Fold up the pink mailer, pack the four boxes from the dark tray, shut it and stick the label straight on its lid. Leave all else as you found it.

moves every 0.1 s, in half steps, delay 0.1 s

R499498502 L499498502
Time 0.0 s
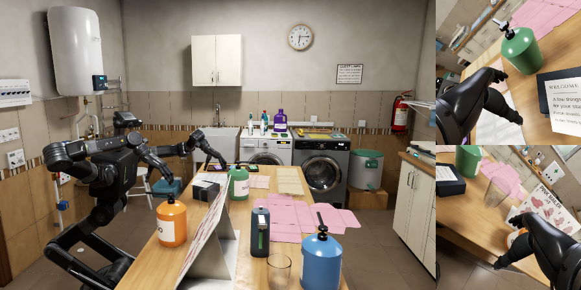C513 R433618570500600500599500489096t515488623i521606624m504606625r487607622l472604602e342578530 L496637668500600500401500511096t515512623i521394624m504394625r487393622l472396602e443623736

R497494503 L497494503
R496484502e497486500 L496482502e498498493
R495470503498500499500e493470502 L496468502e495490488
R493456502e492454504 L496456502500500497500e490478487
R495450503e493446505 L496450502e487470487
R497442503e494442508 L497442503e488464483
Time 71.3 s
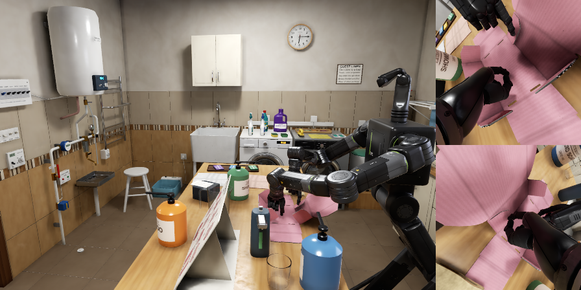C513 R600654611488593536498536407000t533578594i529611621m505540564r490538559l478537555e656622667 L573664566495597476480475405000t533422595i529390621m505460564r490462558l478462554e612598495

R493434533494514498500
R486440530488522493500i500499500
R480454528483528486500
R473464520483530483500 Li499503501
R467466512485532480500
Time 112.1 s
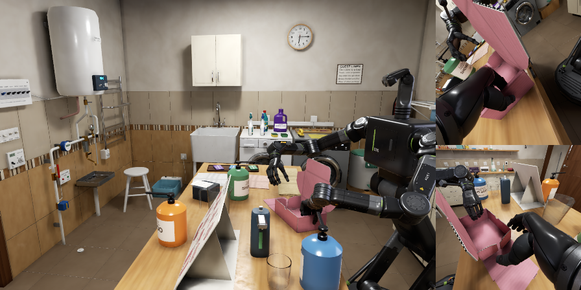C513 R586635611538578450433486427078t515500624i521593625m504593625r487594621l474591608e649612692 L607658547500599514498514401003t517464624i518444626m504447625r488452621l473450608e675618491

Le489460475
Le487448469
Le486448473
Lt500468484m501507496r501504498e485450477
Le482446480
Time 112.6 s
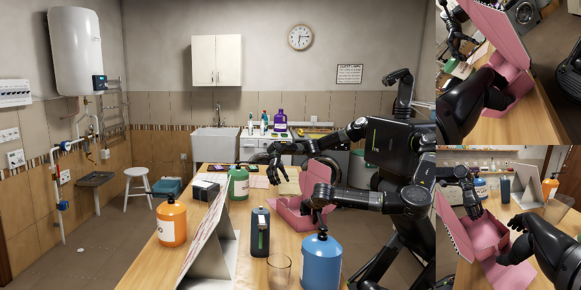C513 R586635611538578450433486427078t515500624i521593625m504593625r487594621l474591608e649612692 L607658547500599514498514401003t517464624i522444626m504448624r487452621l473450608e673609486

Le481446485
Le483448489
Le482450493
Le480448496
Le480450499
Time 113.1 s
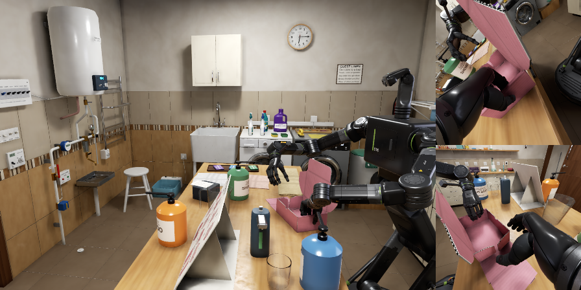C513 R586635611538578450433486427078t515500624i521593625m504593625r487594621l474591608e649612692 L607658547500599514498514401003t517464624i522444626m505447625r487452621l473450608e669596482

Le479450503
Le479452506
Le480452509
Le480456512
Lt499468484e480458515
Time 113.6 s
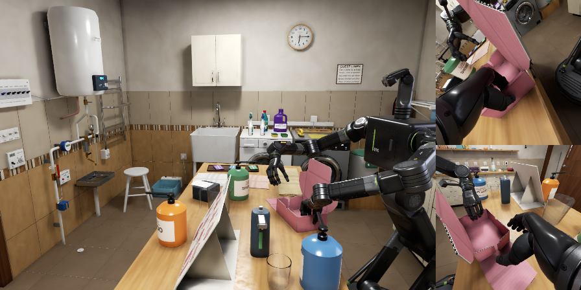C513 R586635611538578450433486427078t515500624i521593625m504593625r487594621l474591608e649612692 L607658547500599514498514401003t517464624i522444626m505447625r487451621l473450608e665583482

Le483468514
hold
hold
hold
B500502498
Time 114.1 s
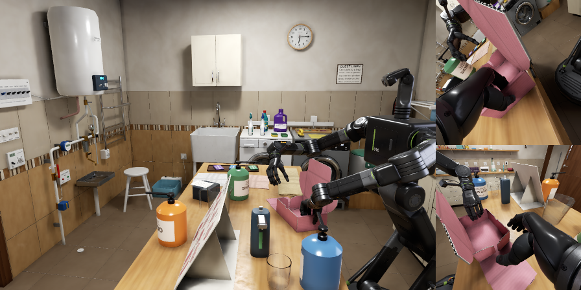C513 R586635611538578450433486427078t515500624i521593625m504593625r487594621l474591608e649612692 L607658547500599514498514401003t517464624i522444626m505447625r487451621l473450608e662577484

B500508490
B501518478
Lt498468484r501505498 B501530464
B502540452
B503548442
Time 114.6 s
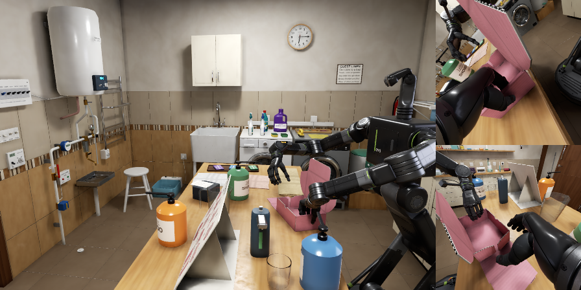C513 R588635613535578448429486431078t515500624i521593625m504593625r487594621l474591608e656612688 L605658547501599513492513401003t517464624i522444626m505447625r487451621l473450608e656577481

B504555434
B505560428
B506563424
R500500500 B506563423
B505562424
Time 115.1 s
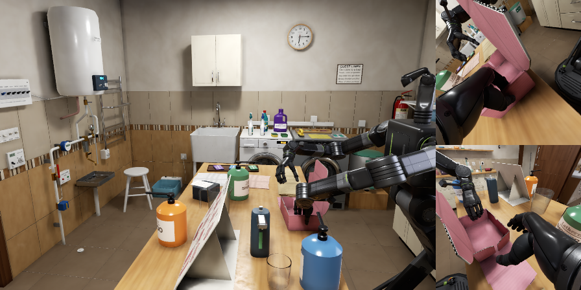C513 R598635613521578441414486451078t515500624i521593625m504593625r487594621l474591608e682612671 L598658546504599513468514406003t517464624i522444626m505447625r487451622l473450608e632577470

B504559429
L501498498 B504553437
Lt497468485r501506497 B503546444
B502537454
B502527466
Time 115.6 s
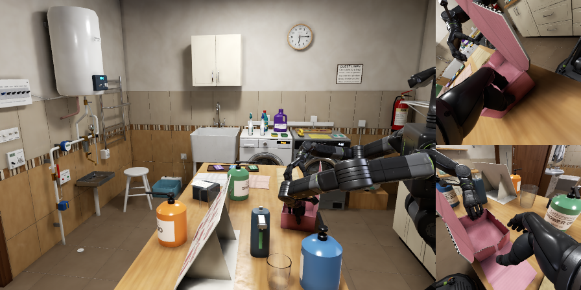C513 R607635612506578438404486474078t515500624i521593625m504593625r487594621l474591608e704612647 L590658547508599512446514417003t517464624i522444626m505447625r487452622l473450608e605577466

B501516480
hold
hold
hold
hold
